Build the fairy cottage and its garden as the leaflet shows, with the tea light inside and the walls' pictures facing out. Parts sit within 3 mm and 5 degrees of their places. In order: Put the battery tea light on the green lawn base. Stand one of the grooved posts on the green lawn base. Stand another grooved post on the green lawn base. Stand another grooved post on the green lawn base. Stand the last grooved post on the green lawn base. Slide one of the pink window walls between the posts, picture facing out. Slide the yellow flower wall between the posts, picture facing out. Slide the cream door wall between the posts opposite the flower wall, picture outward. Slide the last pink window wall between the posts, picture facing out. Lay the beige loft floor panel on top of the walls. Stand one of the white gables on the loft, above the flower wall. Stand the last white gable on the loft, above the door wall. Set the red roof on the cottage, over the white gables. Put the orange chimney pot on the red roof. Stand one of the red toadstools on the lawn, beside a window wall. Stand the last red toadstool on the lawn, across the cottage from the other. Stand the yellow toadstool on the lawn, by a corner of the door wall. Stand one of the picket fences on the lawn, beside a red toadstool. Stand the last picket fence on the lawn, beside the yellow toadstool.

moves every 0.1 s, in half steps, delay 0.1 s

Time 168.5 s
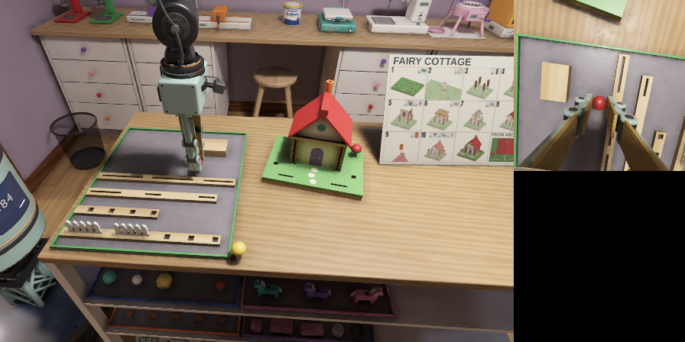C541 R464630413500600500494500400028e416438406

R506470500
R516468501
R540464505500498502500
R566462509
R589464510500496502500
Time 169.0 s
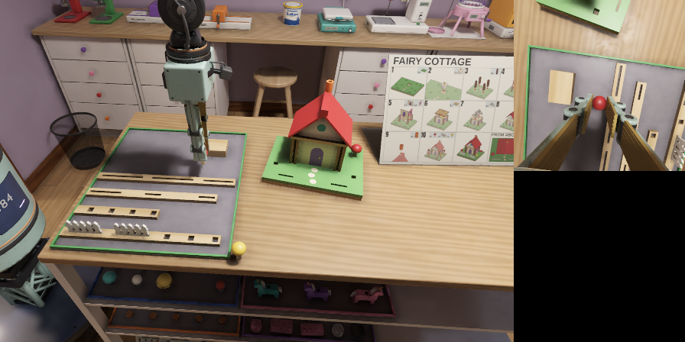C541 R470621414500600500495500400028e412434406

R607470514
R617480515500496498500
R619488515500496496500
R615498514500496494500
R605508514500496494500
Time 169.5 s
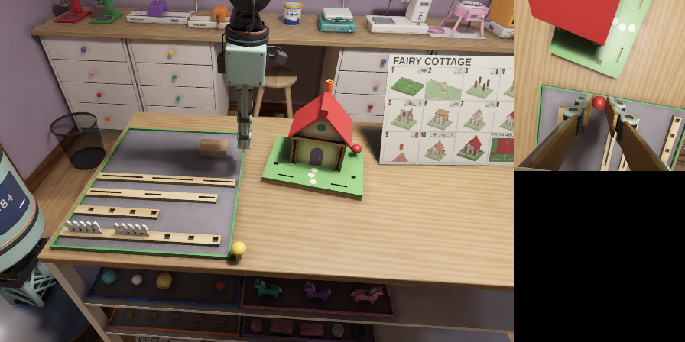C541 R499614417497600500499500400028e421442406

R587518512
R568524509500498494500
R540524507
R518522503
R506514500
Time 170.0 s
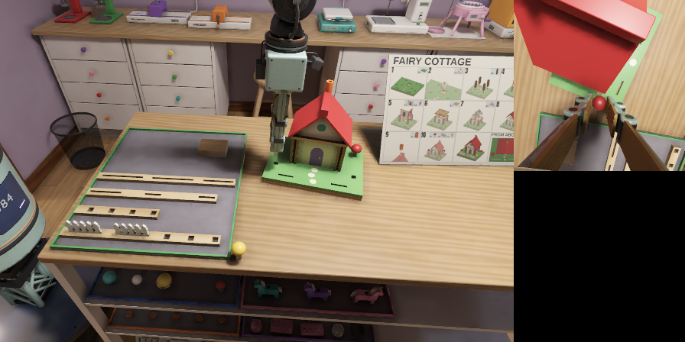C541 R517619419498600500501500400028e433453408

R502506500
hold
hold
R500510500
R500520500
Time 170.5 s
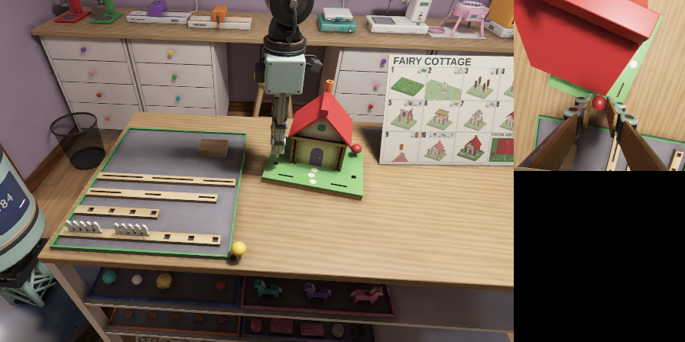C541 R518620419500600500501500400028e433454408

R500524500
R498520500
R498516500500498500500
R500512500
R500508500
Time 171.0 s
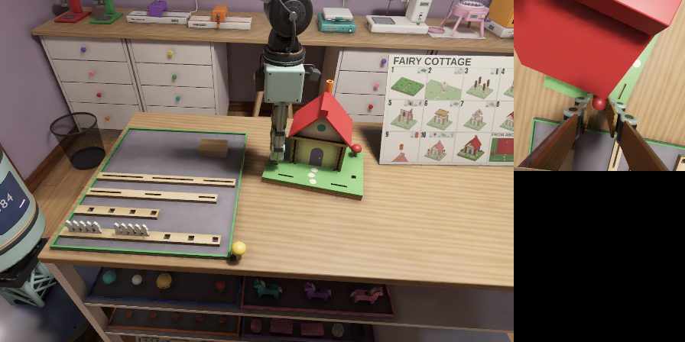C541 R517626419500600500502500400028e436456408

R500508500
R500510500
R500510500
R500508500
R500506500
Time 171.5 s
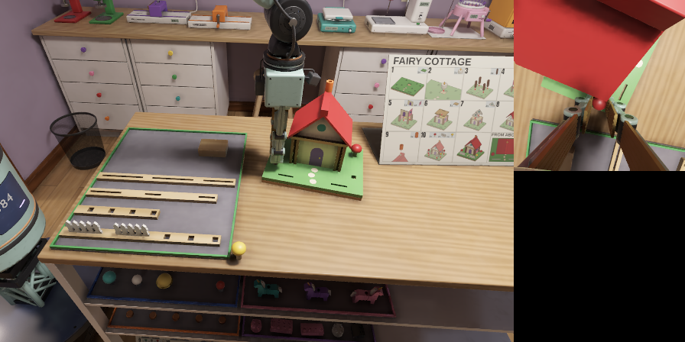C541 R517628419500600500502500400028e437458409

R500504500
hold
hold
R500504500500500500514
hold
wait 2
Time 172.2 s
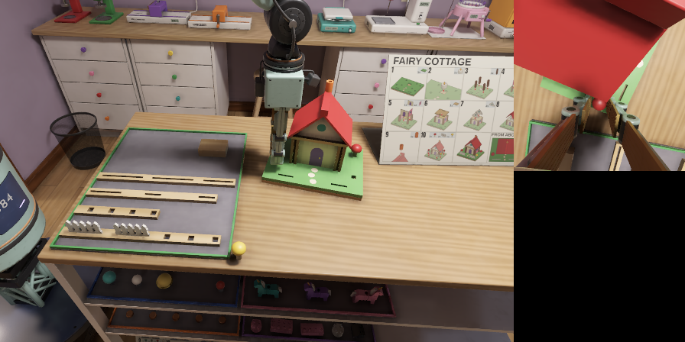C541 R517629419500600500502500400040e438458409

hold
hold
R500484500
R500468500
R498460498
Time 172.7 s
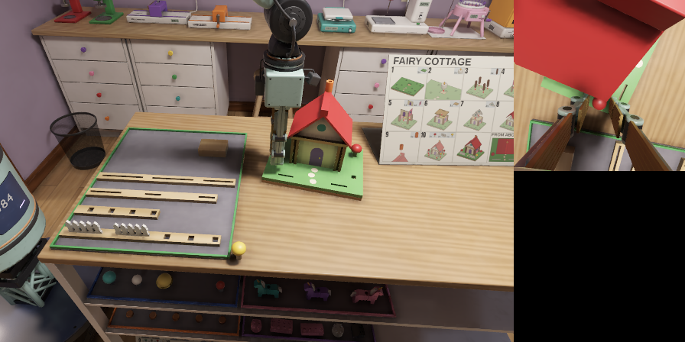C541 R517627419500600500502500400043e437458409

R496462494500502502500
R492464473500504502500
R486466451500506500500
R476472422500510500500
R469478403500512500504
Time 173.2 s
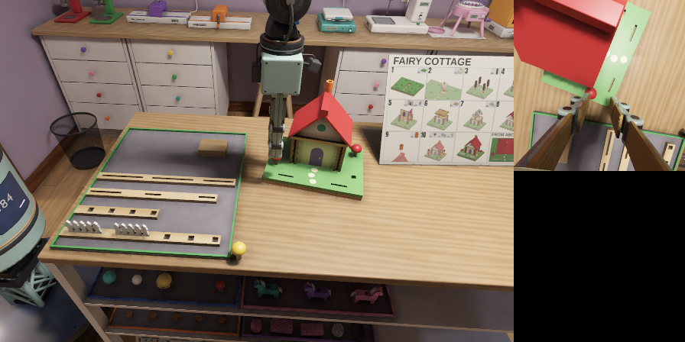C541 R515617412500600500498500400043e431451405

R468482391500514502500
R466490387500516502500
R466498385500516502500
R466500385498514502500
R466506385496514502500
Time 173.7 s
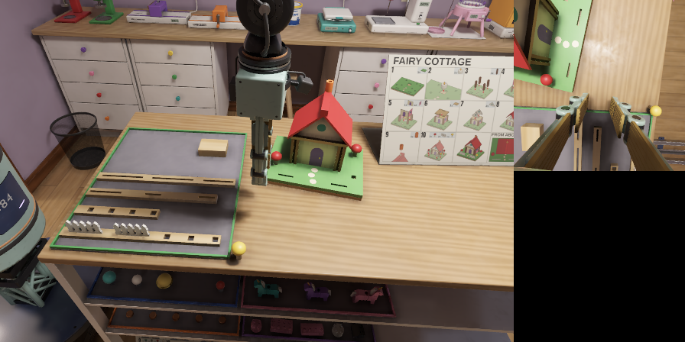C541 R506614382501600502484502401047e425444388

R466510387496516502500
R468516393498516502500
R473520402498512502500
R476524420496510502500
R482526439496508502500
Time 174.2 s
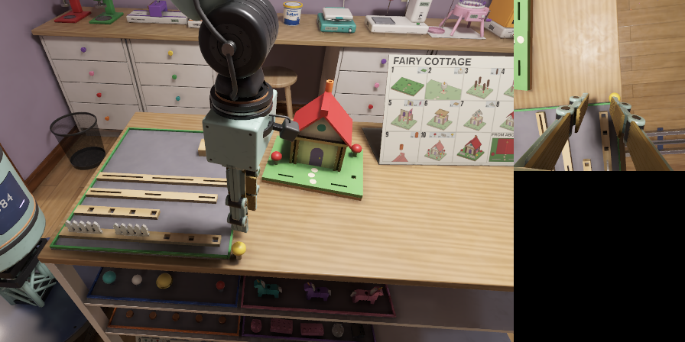C541 R497618354500600502472502404047e422443370

R489526463
R495522482
R500514496
R500504500
hold
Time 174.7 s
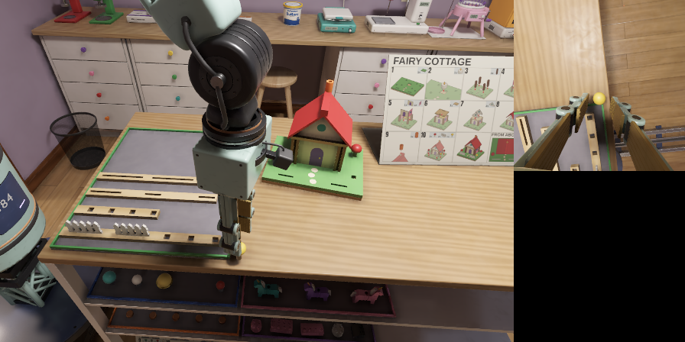C541 R495623346500600501469501405047e424446364

hold
R500512500
R500524500498500500500
R502532500
R500530502
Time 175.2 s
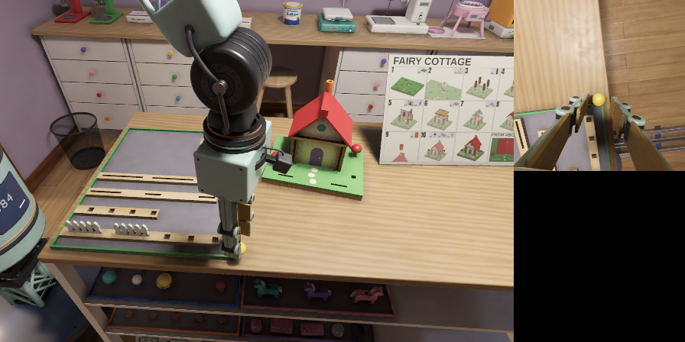C541 R495626346500600500469500405047e425448364

R500528500
R500520500
R500508500
hold
hold
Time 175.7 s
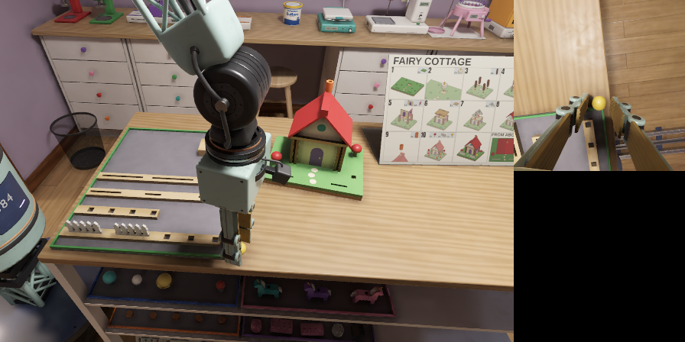C541 R495631347500600500469499405047e429451364

R500500500500500500460
R500500500500500500460
R500500500500500500460
hold
R500500500500500500464
hold
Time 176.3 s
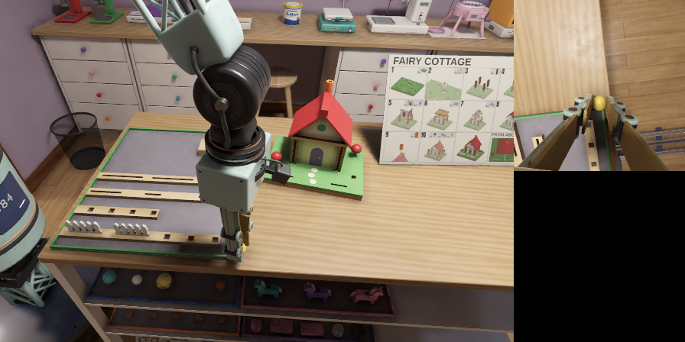C541 R495631347500600500469499405029e428451364

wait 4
R500490500
R500480500
R506468504
R517464511500502500500
R538460523500504500500
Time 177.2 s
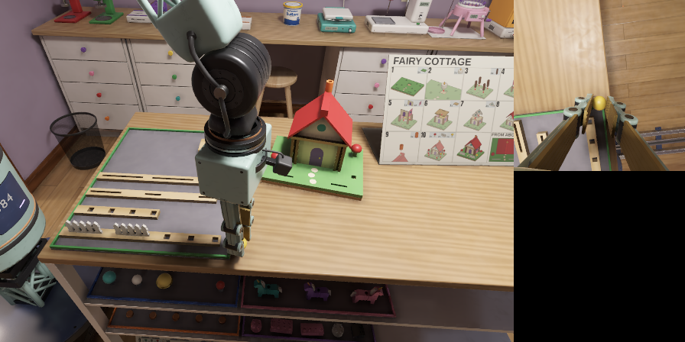C541 R496626347500600500469500405028e426449365

R562458533500504500500
R585458542500504502500
R603462552500506500500
R610472556500508498500
R610478560502508496500
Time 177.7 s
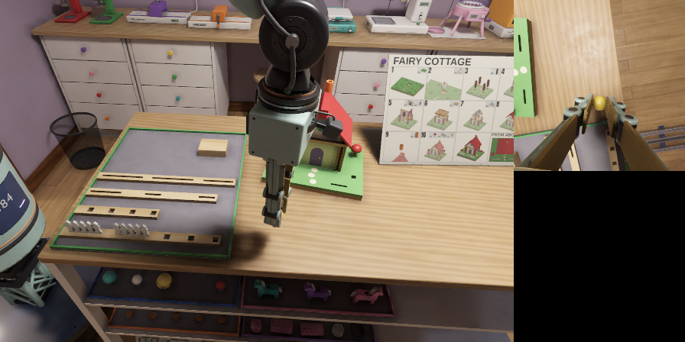C541 R517615358498600499464498407028e430451372

R610484562502506496500
R610490566500506496500
R609494570500508496500
R605498574500508496500
R601502579502506494500
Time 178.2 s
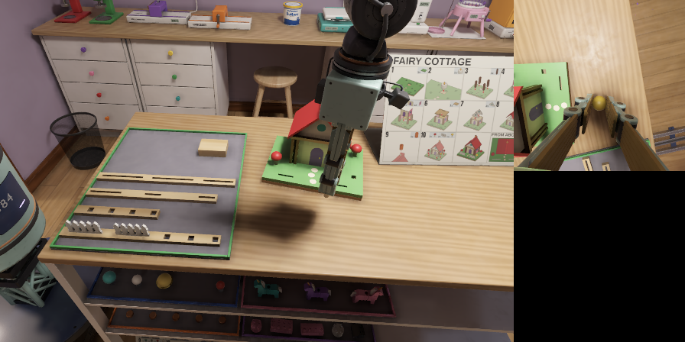C541 R546611376497600499457498410028e444466382

R594508587502506494500
R582514590502506494500
R568522591502506496500
R542530581500506496500
R521534566
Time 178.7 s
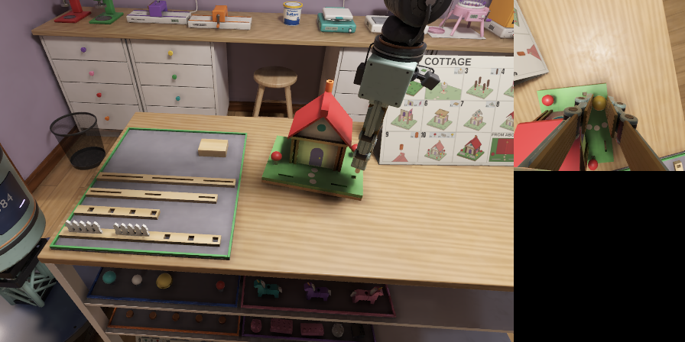C541 R567614399498600499452498412028e458486395

R509532541
R503528516
R500518504
hold
hold
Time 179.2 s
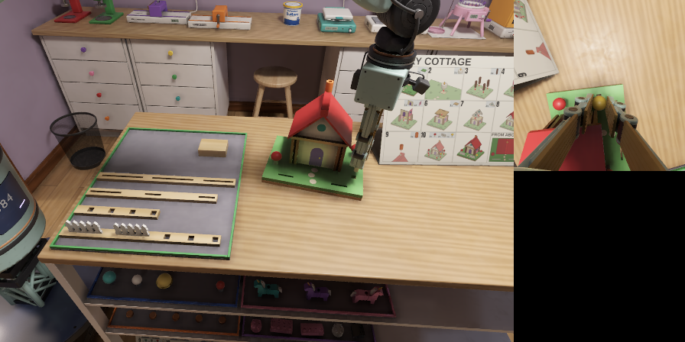C541 R569620406499600500451499413028e461491401

hold
R500510500
R500518500502502500500
R500524500
R498520500
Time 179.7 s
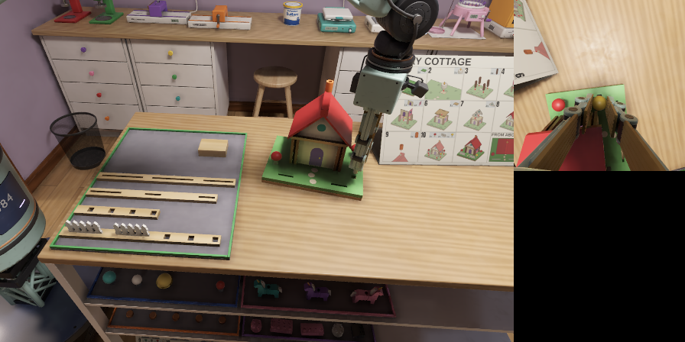C541 R569623406499600500451500413028e461492400

R500516500
R500510500
R500508500
R498508500
R500510500
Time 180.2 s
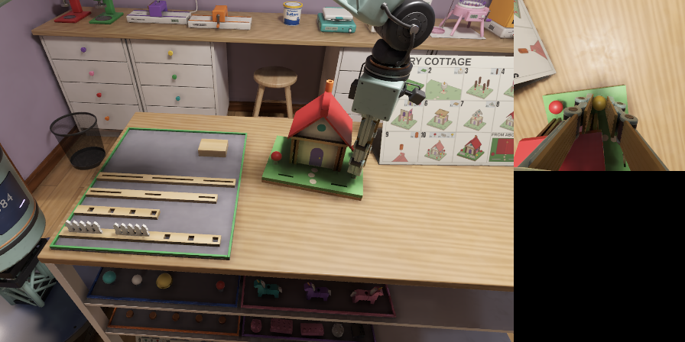C541 R569626406500600501451500413028e462493400

R500512500
R500510500
R500508500
hold
hold
R500504500500500500513
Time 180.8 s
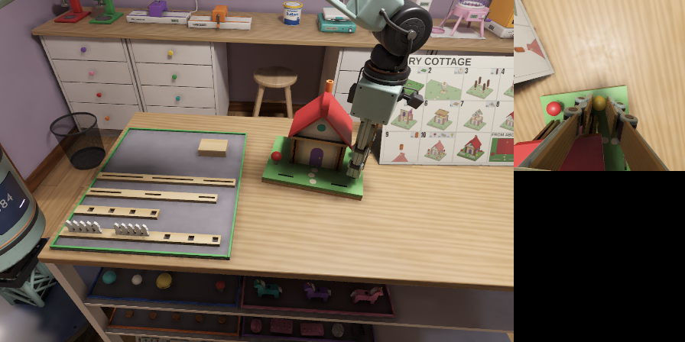C541 R569628406499600501451500413028e462494400

hold
hold
hold
R500498500
hold
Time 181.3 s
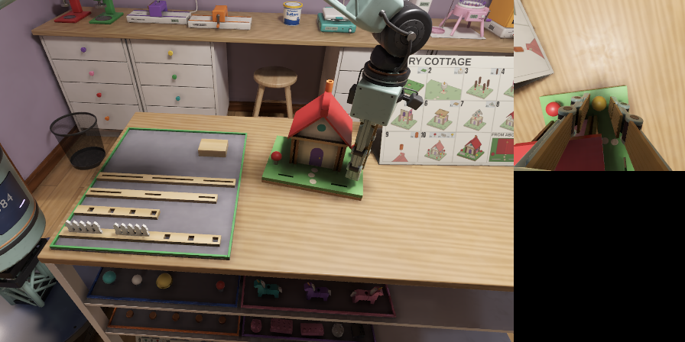C541 R569629406499600500451500413042e462495400

hold
hold
R500484500
R500468500
R502456496
R505452492
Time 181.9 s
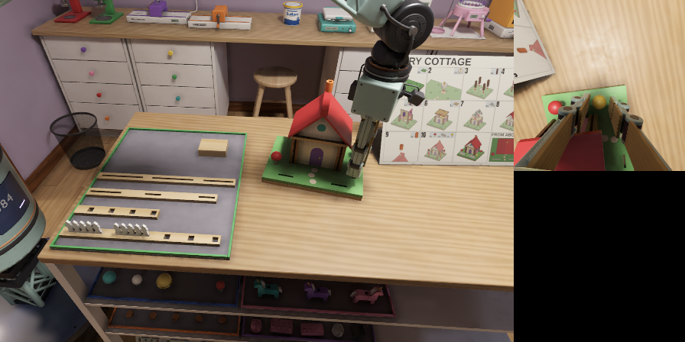C541 R569625406500600501451500413042e461493400

R503440480500498500500
R500428468500496500480
R483430457500494500500
R463440451500492502500
R434456447500490502500
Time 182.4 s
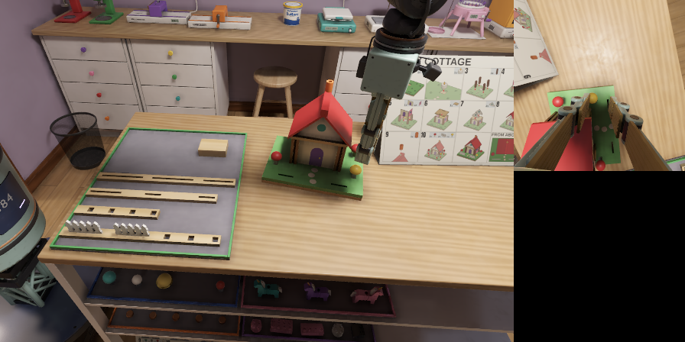C541 R568609400500600500453501412041e457484396

R412474445500490502500
R395488448500490502500
R389496452500490504500
R385504456498490504500
R384504462498490504500
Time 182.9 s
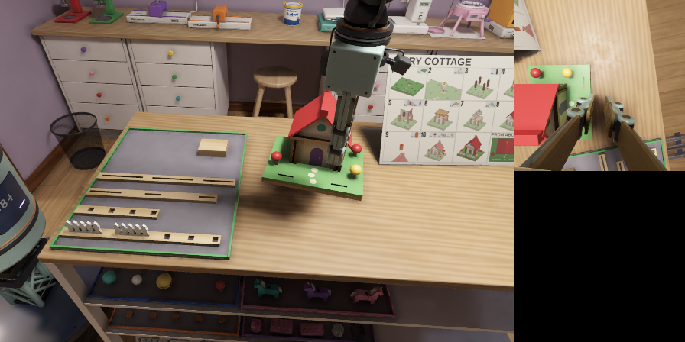C541 R544603386502600501462502408022e440460388

R384506464500490506500
R386508464500490506500
R384510466500488506500
R384508468498488506500
R386510470498490506500
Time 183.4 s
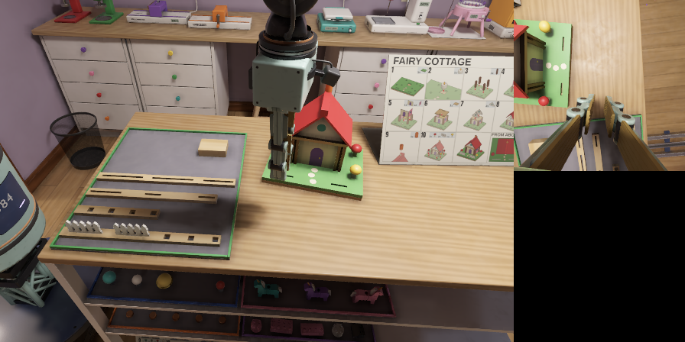C541 R513605376502600501471502404022e423443383

R384510472500490506500
R382512469500490506500
R384512472500488506500
R384512472498488504500
R384514472498490504500
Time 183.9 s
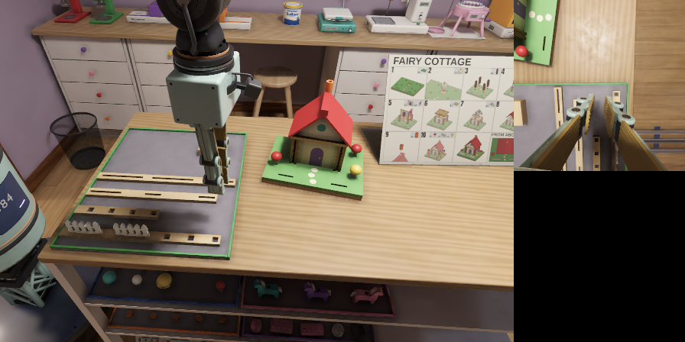C541 R481608368502600501481501402022e407431378

R384516474500490506500
R386520474500490506500
R391526476500490506500
R401530481500492504500
R423534484498494504500
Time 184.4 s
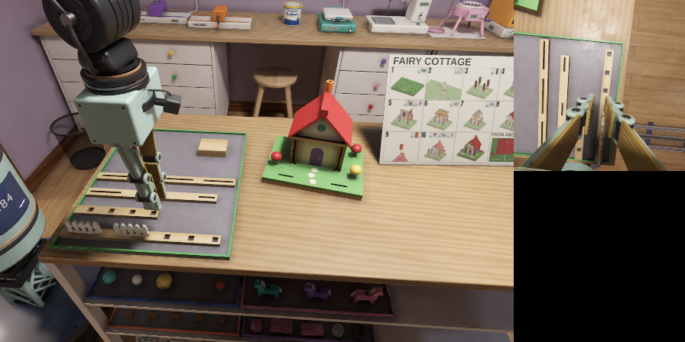C541 R450613361502600501491501400022e395424373

R443536490498496506500
R468534494
R486528497
R498514500
hold
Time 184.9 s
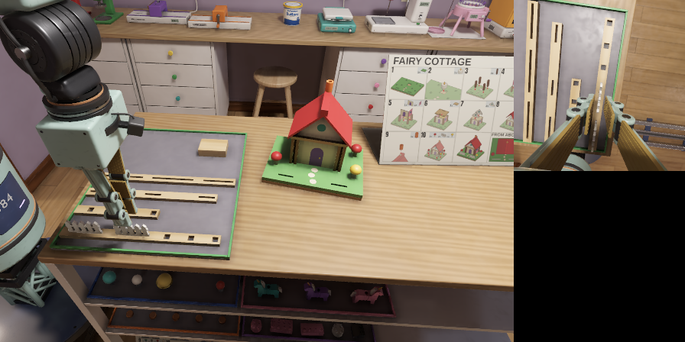C541 R436621358500600500494500400022e397426369

R500500500
hold
R500502500
R500510500
R500520500
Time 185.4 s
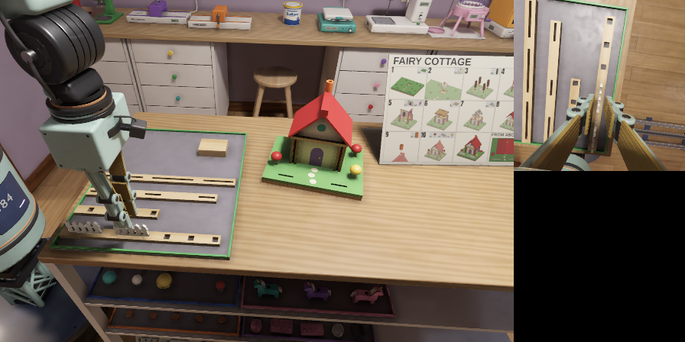C541 R437622358500600500494500400022e398427369

R500528500
R500528500
R502528500
R500528500
R500522500
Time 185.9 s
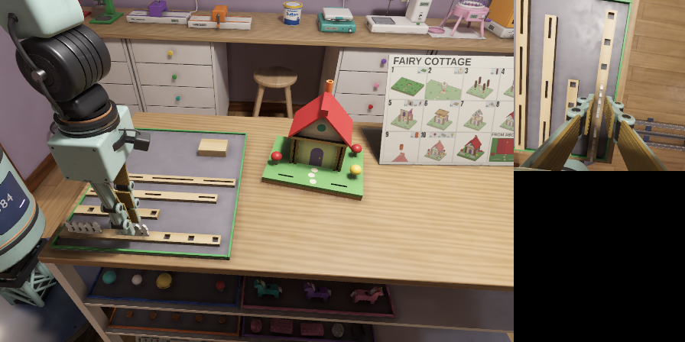C541 R437629358499600500494500400022e405431367

R498514500
hold
hold
hold
R500500500500500498478
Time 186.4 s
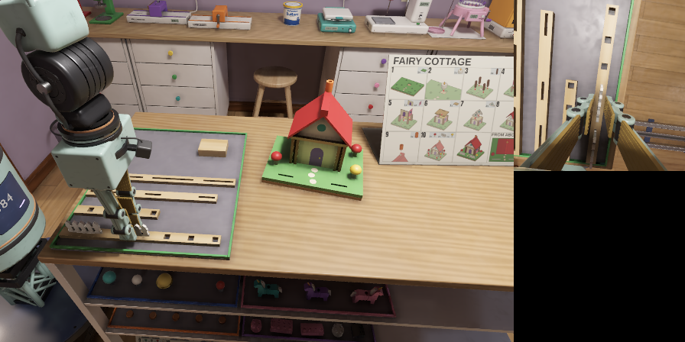C541 R436632358499600500494500400022e408434366

hold
R500500500
hold
hold
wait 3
R500490500
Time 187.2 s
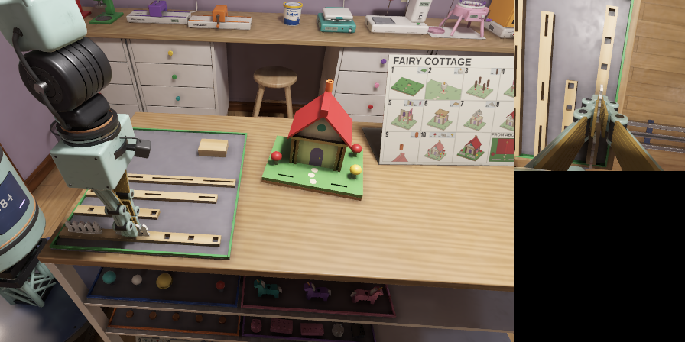C541 R437632358500600500494500400004e408434366

R500480500
R500468500
R504462500
R514460507
R529466516
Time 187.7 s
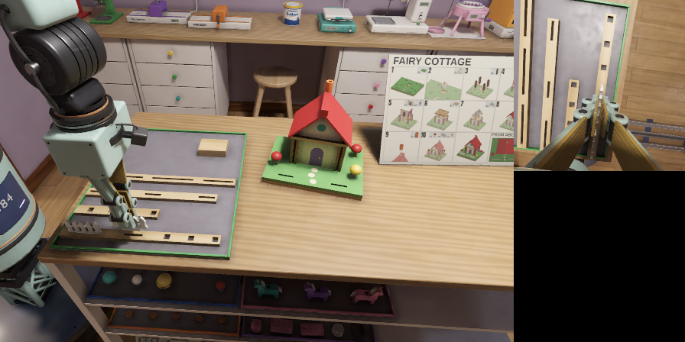C541 R437625358501600500494500400004e402429368

R554472530500502502500
R573472541500504502500
R592476553502506500500
R602478558502508498500
R606484560502506496500
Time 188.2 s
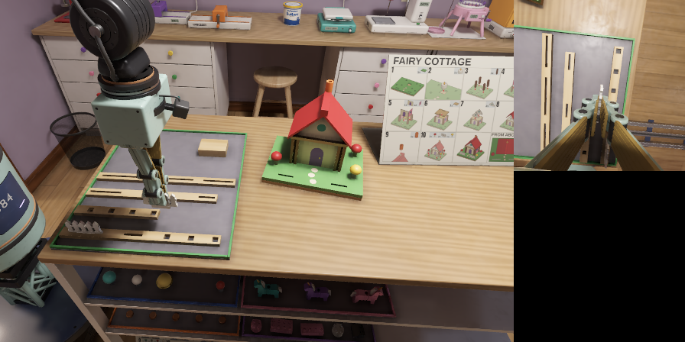C541 R455617369499600499490499400004e402428377

R608488562502506496500
R608492562504508496500
R608496562504508496500
R608500560502506494500
R608504562502506494500
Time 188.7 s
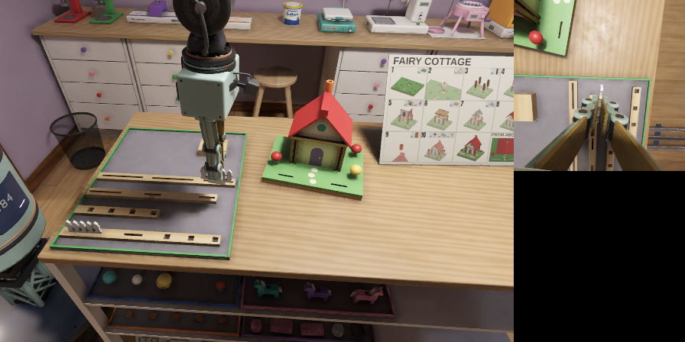C541 R484614385498600499484499401004e413435388

R608508562502508494500
R608512560502508494500
R602516556502506494500
R593520551502506494500
R577524544
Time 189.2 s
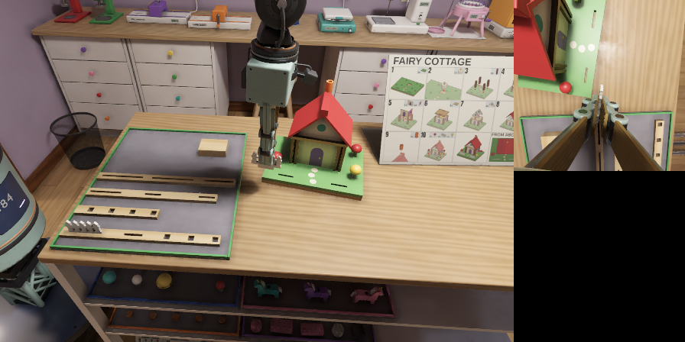C541 R512616401498600499477499403004e428448397

R558528532502502494500
R535528519
R518524507
R504514500
hold
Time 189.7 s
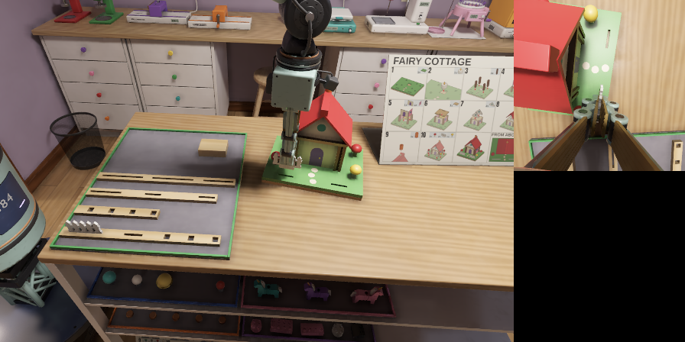C541 R524623407500600500476500403004e438457401

R498500500
hold
hold
hold
R500510500
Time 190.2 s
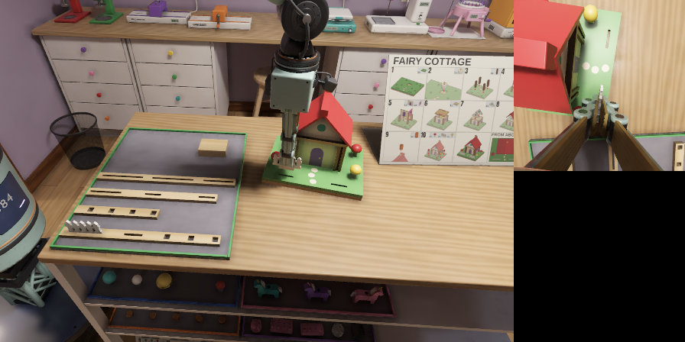C541 R523623407501600500476500403004e437457401

R500518500
R502524500
R500520500
R500516500
R500510500
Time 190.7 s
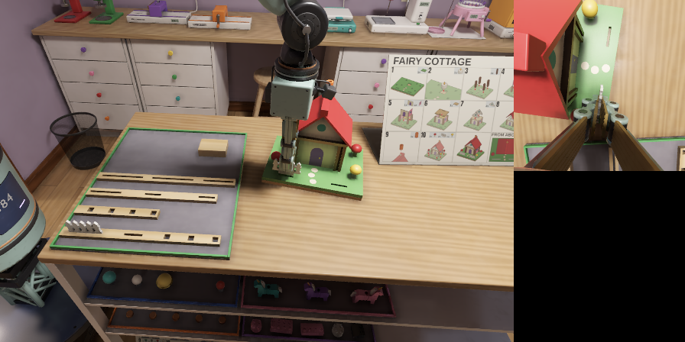C541 R523628407500600500476500403004e440460401

R500508500
R500510500
R500510500
R500510500
R500508500
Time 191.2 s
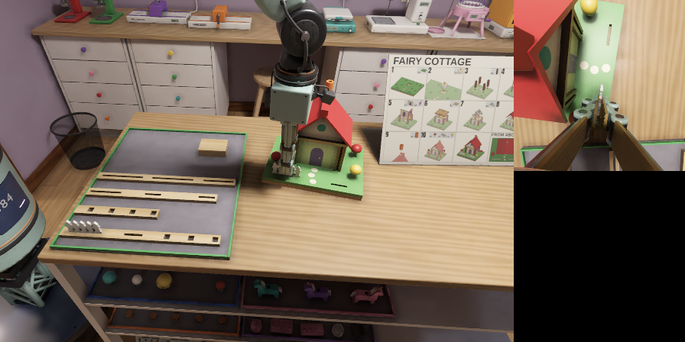C541 R523630407500600500476500403004e441461401

R500506500
hold
hold
R500504500500502502510
R500504500500502502508
R500504500500500500500
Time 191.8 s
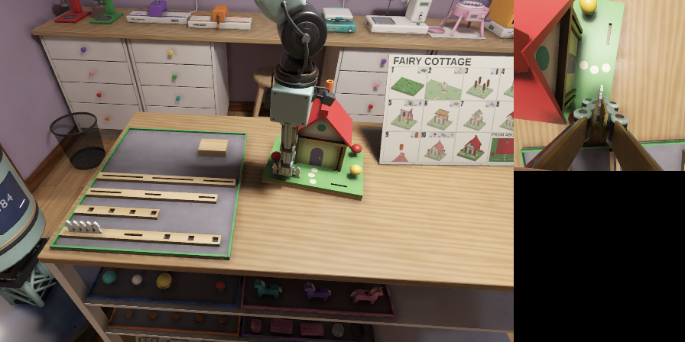C541 R524631407500600500475500403007e441462401

hold
hold
hold
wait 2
R500482500
R500466500
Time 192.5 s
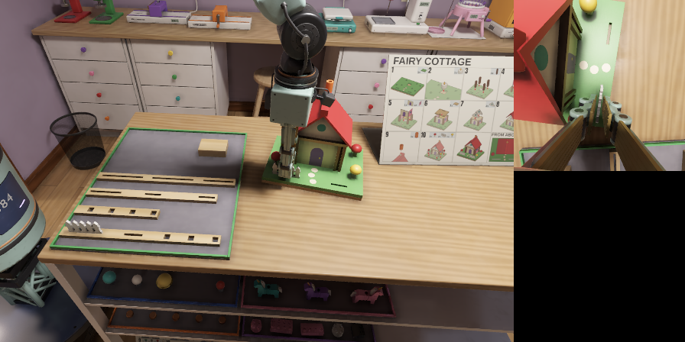C541 R523631407500600500475500403014e442462401

R498454500
R496458498
R481464491
R461470483500498502500
R436472473
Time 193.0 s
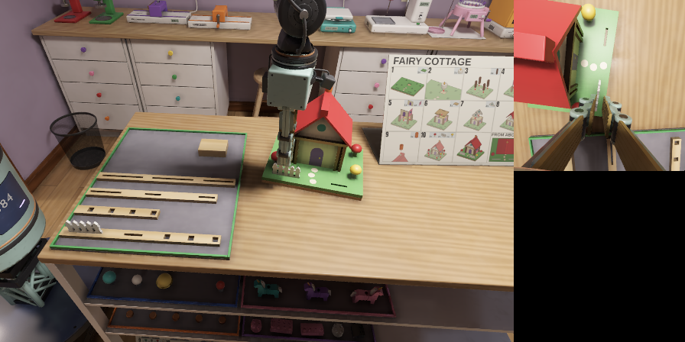C541 R521620406500600500475500403014e436455400

R414470464500496504508
R395474454502494506500
R387480450501494508500
R381482449501494510500
R381486449499494510500
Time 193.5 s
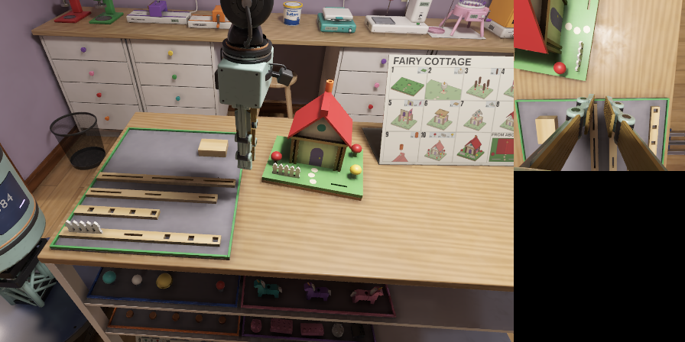C541 R495614395499600501480501402022e421441394

R381492449499494510500
R381494449499494510500
R381496449499494512500
R379498449499494512500
R382502447499494512500
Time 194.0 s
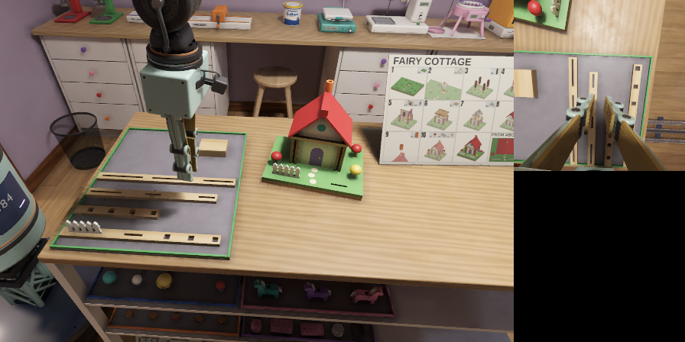C541 R463612381494600502486501401022e405429386

R382506447499494510500
R381510449499494510500
R381512449499494510500
R387516452497494512500
R393520454497494510500
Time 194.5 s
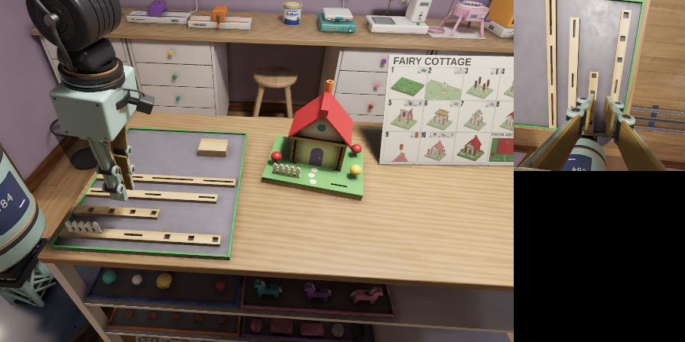C541 R431614368489599503491502400022e393423377

R410524463497494510500
R430526469
R457526483
R477522490
R494514498
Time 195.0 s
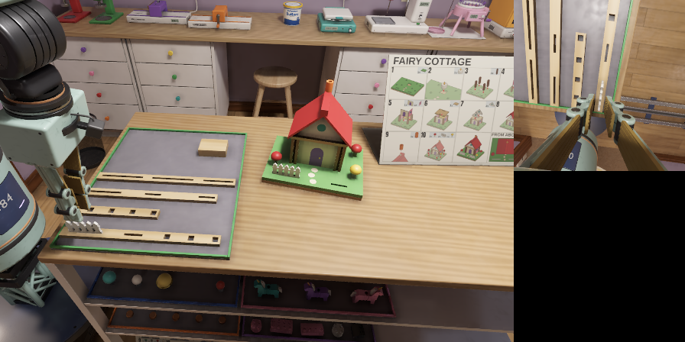C541 R412620360486599502494501400022e392423368

hold
R500500500
hold
hold
hold
R500510500
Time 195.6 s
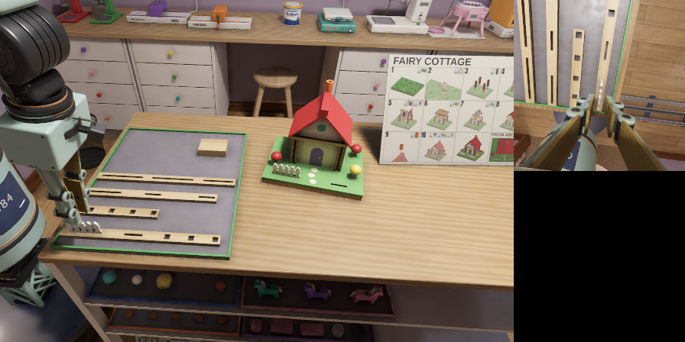C541 R411621359484599501494500400022e394424368

R500520500
R500528498
R500530498
R500530500
R500528502
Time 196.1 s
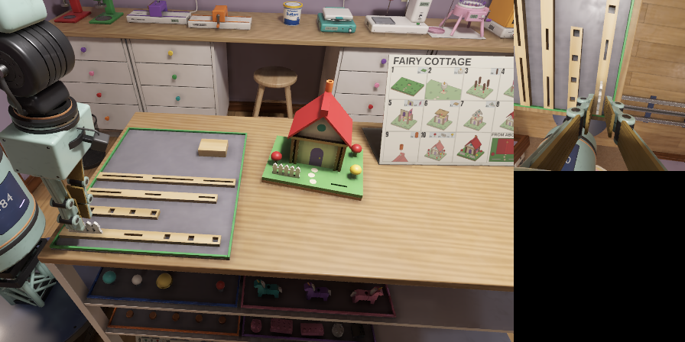C541 R411627359484599501494500400022e400428366

R498520502
R500514500
hold
hold
R500500500
